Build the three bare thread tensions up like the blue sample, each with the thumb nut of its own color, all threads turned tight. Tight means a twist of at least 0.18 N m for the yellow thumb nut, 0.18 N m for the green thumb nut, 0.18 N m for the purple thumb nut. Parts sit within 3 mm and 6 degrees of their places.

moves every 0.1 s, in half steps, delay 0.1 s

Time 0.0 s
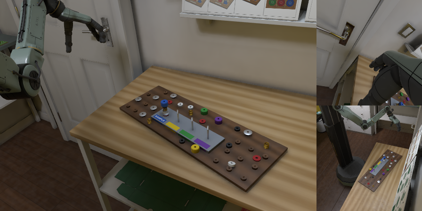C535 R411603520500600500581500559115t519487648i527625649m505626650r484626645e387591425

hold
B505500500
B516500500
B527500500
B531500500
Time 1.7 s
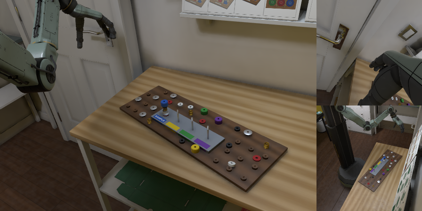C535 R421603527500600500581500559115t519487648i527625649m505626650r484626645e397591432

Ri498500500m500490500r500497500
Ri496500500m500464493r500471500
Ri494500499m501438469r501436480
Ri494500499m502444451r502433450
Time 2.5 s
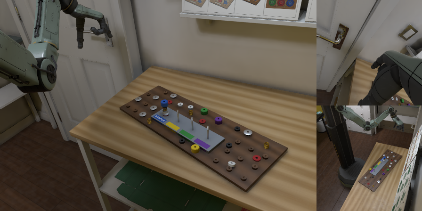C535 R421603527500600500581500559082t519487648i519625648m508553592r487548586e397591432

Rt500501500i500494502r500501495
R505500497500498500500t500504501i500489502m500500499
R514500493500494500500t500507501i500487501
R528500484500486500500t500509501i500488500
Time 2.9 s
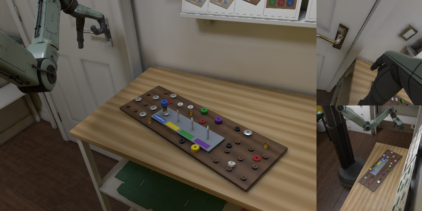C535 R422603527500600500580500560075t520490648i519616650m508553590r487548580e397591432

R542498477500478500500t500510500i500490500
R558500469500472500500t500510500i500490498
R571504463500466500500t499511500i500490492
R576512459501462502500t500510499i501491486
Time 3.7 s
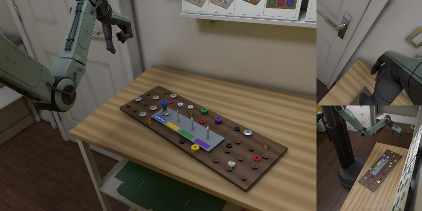C535 R452611511500600500540500592030t521520635i522587631m508553590r487548580e415600415

R578572458500460500500t501508494i500497500
R578574458500460500500t500509498i500496500
R579574457500462500500t499500502i500496499m500500499
R579574457500462500500t500494500i500499500
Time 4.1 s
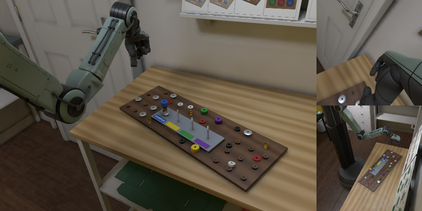C535 R469627502500600500511500599019t522529630i523582630m508553590r487548580e424602407

R578574458500462500500t500497499i500499500
R576574459502462499500t501503498m500500501
R572574460502464499500t501503499
R559572466500472500500t500505500
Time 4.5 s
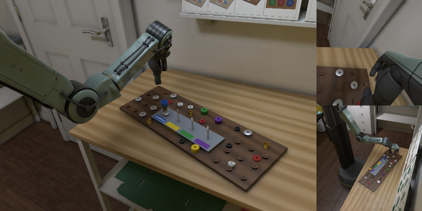C535 R484642494500600500486500599020t522527629i523581630m508552590r487548580e432600405

R546570475499478498500t500504499i500496499m500500499r500500499
R528560484499484498500t500501500i500501500m500500499r500500501
R514550493t500501500i500501500r500500501
R505534497502498499500m500500501
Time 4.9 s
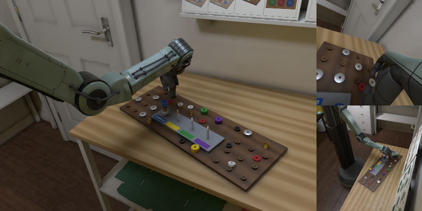C535 R492656489499600499471500596017t522530628i523580630m508552589r487548580e441595406

R501522497t500501500
R500510500
R500504500
hold
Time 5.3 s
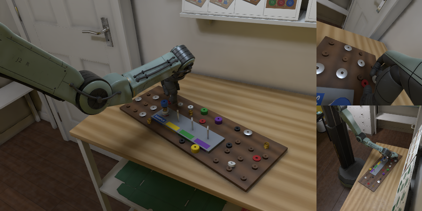C535 R493661489500600500470500595016t522531629i523581630m508552590r487548580e442594406

hold
R497506499499500498500
R496514501
R496520501
R498518501
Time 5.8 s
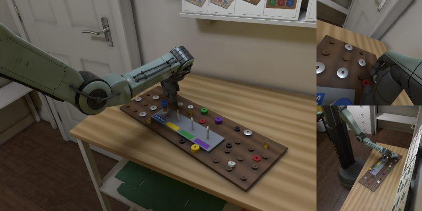C535 R492662489500600500470500595016t522531629i523581630m508552590r487548580e441595406

R500516500
R500510500
hold
R500502500
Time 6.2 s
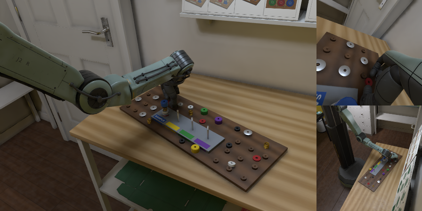C535 R492666489500600500470500595016t522531629i523581630m508552590r487548580e442594406

Rt500501500i500499500
Rt500505500i500495500
hold
Ri501495500
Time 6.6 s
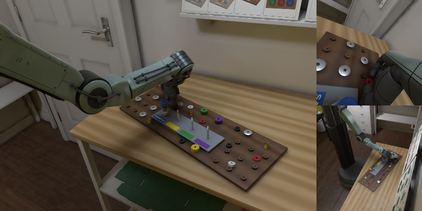C535 R492666489500600500470500596012t522534629i523578630m508552590r487548580e442594406

Rt500502500i501495500
hold
Rt500502500i500495500
Rt500499500i500499500m500500499r500500499
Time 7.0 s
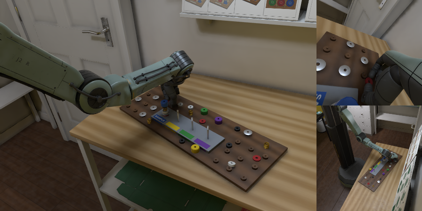C535 R492666489500600500470500596007t522537629i524573631m508552590r487548580e442594406

Rt500502498i500498498m500500497r500500497
Rm500499496r500500496
R500500500t501504499i501496499m500500496r500500496
R500496500m500500496r500500496
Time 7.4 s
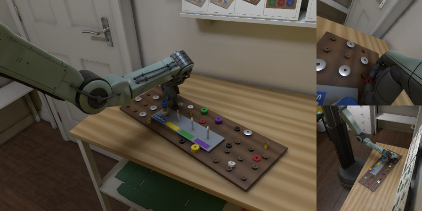C535 R492666489500600500470500596006t522537628i524573630m508552586r487548577e442594406

R500492500m500500496r500500497
R500486500t500504499m500500496r500500497
R500482500i500496498m500500496r500501497
R500488500
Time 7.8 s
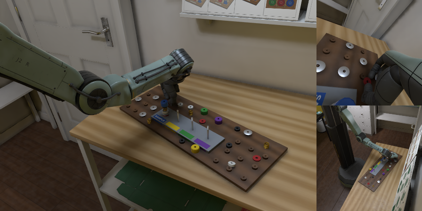C535 R492664489500600500470500596006t522537629i524572631m508552581r487549572e441594406

Rm500501498r500501498
hold
Rm500501499r500501498
R501498497
R501490487500504500500
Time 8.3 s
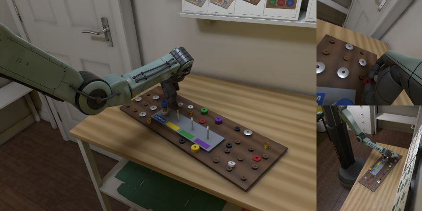C535 R492663489500600500470500595007t522537629i524572631m508553578r487550569e441595406

R505480475500512500500
R510466457500520500500
R512454442500526500500
R512450432500530500500
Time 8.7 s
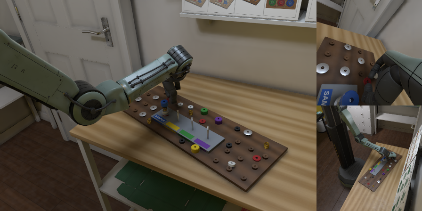C535 R494657482501600500481500598007t522537629i524572631m508554578r487551569e438599401

R516446420500536500500
R519446413498540501500
R518456411498540501500
R518472414498538501500
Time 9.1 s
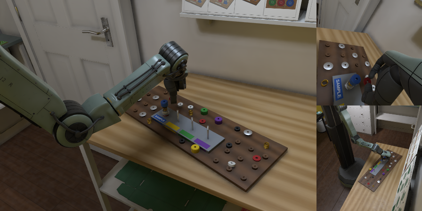C535 R498645464501600500509499600007t522537629i524572631m508554578r487551569e430606389

R515486435498530501500
R510496460498520501500
R505504482
R501510494
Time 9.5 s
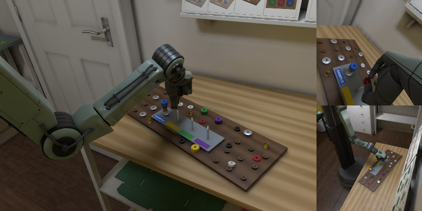C535 R500642452500600500528500596007t522537629i524572631m508554578r487551569e424610382

hold
hold
hold
R503508501
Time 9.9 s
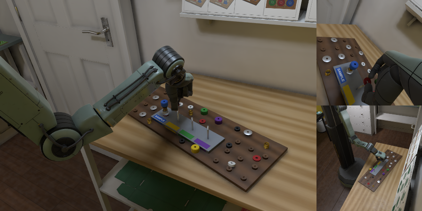C535 R500643452500600500528500596007t522537629i524572631m508554578r487551569e424610382

R506518501
R504522499
R502520499
R500518500
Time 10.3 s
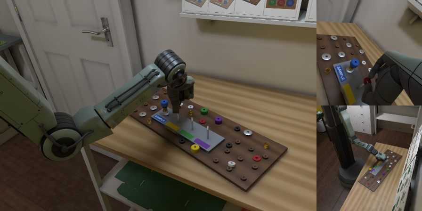C535 R501647452500600500528500596007t522537629i524572631m508554578r487551569e424610382

R498514501
R498514501
R500518500
R500528500t501503498i501498499r500500501
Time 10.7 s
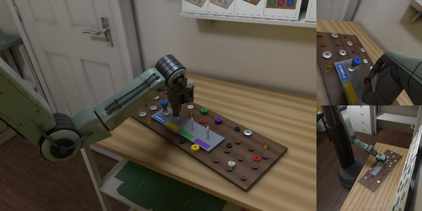C535 R501651452500600500528500596007t522537629i524572631m508554578r487551569e423610381

R500536500m500499502r500500502
R500542500t501503499i500498500m500499503r500499503
R500542500
R498534501m500500502r500500502
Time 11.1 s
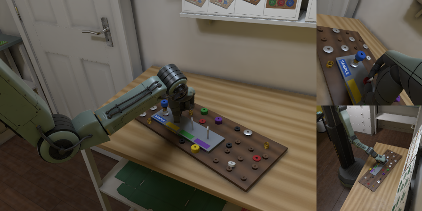C535 R501658452500600500528500596006t522537629i524572631m508553580r487550571e422610381

R498520501t500502499m500500501r500500501
R498510501t500501500i500499500m500500499r500500499
Rt500499500i500501500m500500499r500500499
hold
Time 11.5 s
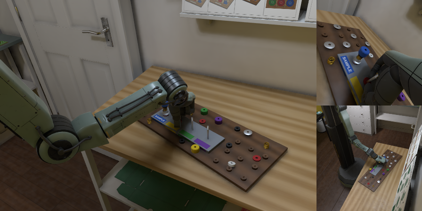C535 R501662452500600500528500596007t522536629i524572631m508553581r487550572e422611380

Rt500499500i500502500
Rt500498500i500502500
Rt500496501i499504500
Rt500494501i499508500m500500503r500499502
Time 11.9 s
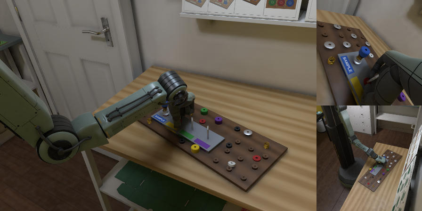C535 R501663452500600500528500596011t522534629i524575631m508553581r487550571e422611380

Rt500497500m500500506r500499505
Rt500500499m500500506r500499506
Rm500500505r500500505
Rr500500503
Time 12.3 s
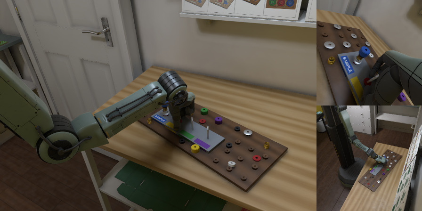C535 R501663452500600500528500596017t522531629i523581631m508552587r487549577e422611380

Rm500500502
hold
Rr500500501
R500498500t500499500i500501499
R500490500t500497500i499502499
R500480500
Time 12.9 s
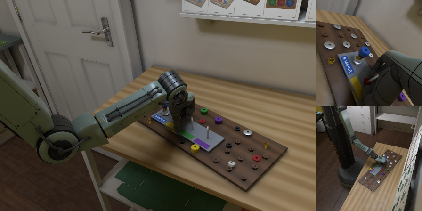C535 R501662452500600500528500596017t522531629i523582630m508552589r487549580e422611380

R498462501
R494446502i500501500
R479438512
R459442522
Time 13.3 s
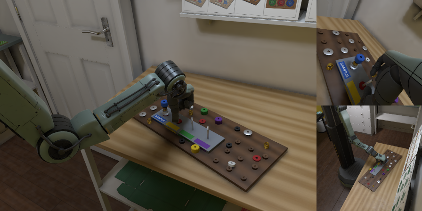C535 R500653452501600500528500596020t522528629i523584630m508552589r487549580e422611381

R438460534
R421476543
R409492548
R408506549
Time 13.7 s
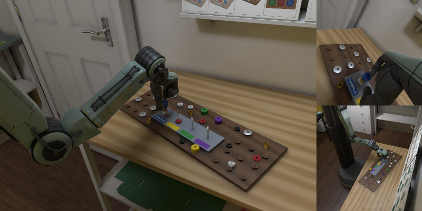C535 R485645460501600500528500596020t522528629i523584630m508552589r487549580e416612381

R416524544
R429540537
R452554525
R471560514503502501500
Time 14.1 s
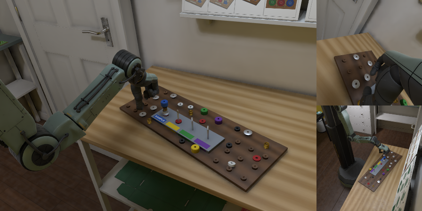C535 R468651469501600499528501596020t522528629i523584630m508552589r487549580e407614379

R488548508
R498530501
R502512499
hold
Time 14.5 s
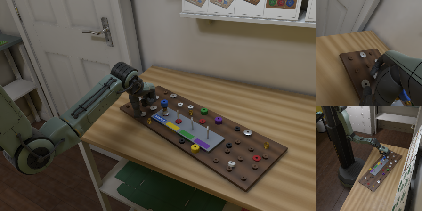C535 R465660470500600500529500596020t522528629i523584630m508552589r487549580e404614377

hold
R500500500
hold
R500502500
R499508498498498501500
R499512498
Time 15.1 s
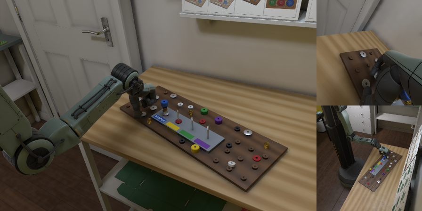C535 R465661470500600500529500596020t522528629i523584630m508552589r487549580e404615376

R500514500
R500514500
R499512498
R500506500
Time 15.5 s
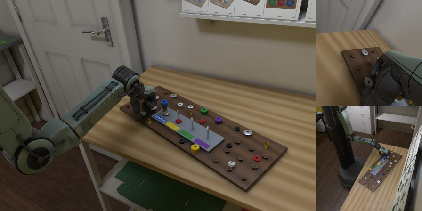C535 R465664470500600500528500596020t522528629i523584630m508552589r487549580e404615377

hold
hold
Rt500502500i500498500
Rt500505500i500495500
hold
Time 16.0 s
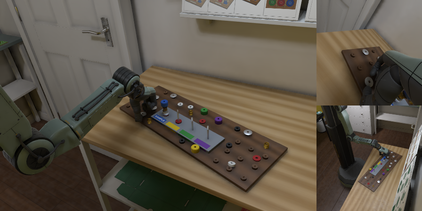C535 R465664470500600500528500596019t522529629i523583630m508552589r487549580e404615376

Ri500495500
Ri500495500
Rt500501500i500495500
Rt500502500i500495500
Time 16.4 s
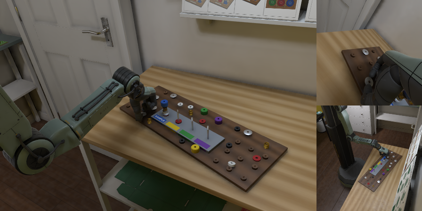C535 R465664470500600500528500596011t522534629i523576630m508552589r487549580e404615376

Rt500504500i500495500
Rt500500499i500499499
Rt501503498i501498498m500500497r500500497
Ri501497498m500500496r500500496
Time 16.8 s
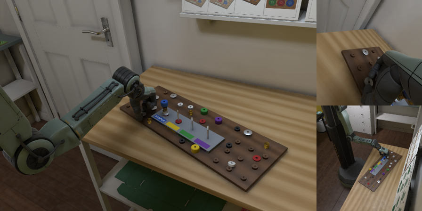C535 R465664470500600500528500596010t522534629i524574630m508552589r487549580e404615377

Rt501504499m500500496
Ri500496499m500500496r500500497
Rm500500496r500500497
Rm500500496r500500497
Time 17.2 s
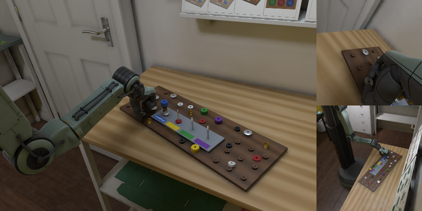C535 R465664470500600500528500596009t522535629i524574630m508552584r487549575e404615376

Rm500500496r500500497
R500496500t500503498r500501497
R500490500m500501498
R502480499
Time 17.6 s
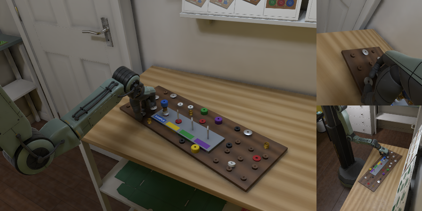C535 R465664470500600500528500596009t522535629i524574631m508553579r487549571e404615376

R505470497m500501499r500501498
R519458490
R537448480
R561442469
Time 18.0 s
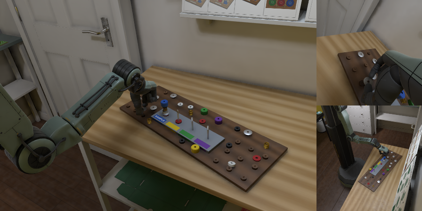C535 R470654468500600500528500596009t522536629i524574631m508554578r487551569e406614378

R579440460
R587446454
R589458450
R583472455
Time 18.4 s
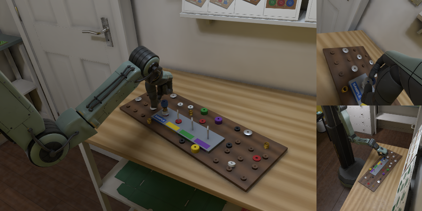C535 R485644460500600500528500596009t522536629i524574631m508554578r487551569e414613380

R571484463
R550500474
R529514483
R513514494
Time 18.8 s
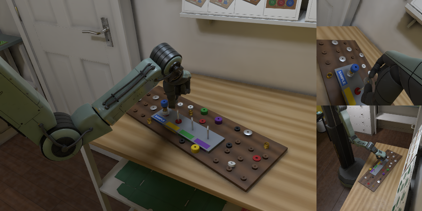C535 R499642452499600500528500596009t522536629i524574631m508554578r487551569e423610382

R502510499
hold
hold
hold
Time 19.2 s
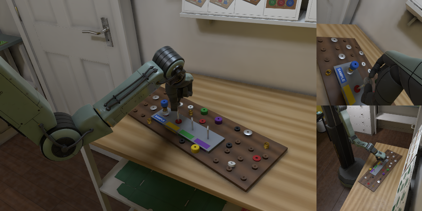C535 R500644452500600500528500596009t522536629i524574631m508554578r487551569e424610382

R500508500
R502518499502500499500
R502522499
R501520497
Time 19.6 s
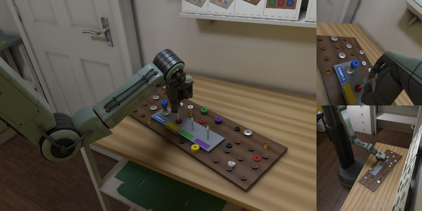C535 R500646452500600500528500596009t522536629i524574631m508554578r487551569e423610381

R500514500
R500512500
R500514500
R500518500
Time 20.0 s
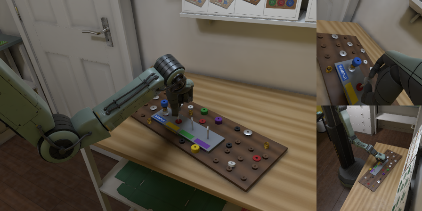C535 R500650452500600500528500596009t522536629i524574631m508554578r487551569e423610381

R500526500
R500534500
R500538500
R500536500
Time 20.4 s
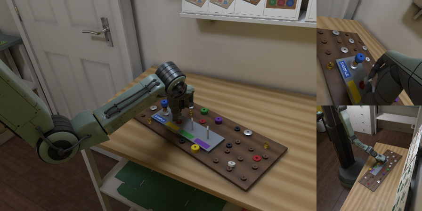C535 R500656451500600500528500596009t522536629i524574631m508554578r487551569e422611380

R500528500
R500518500t500501499i501497498
R500508500i500499500
Rt500499500i500501500
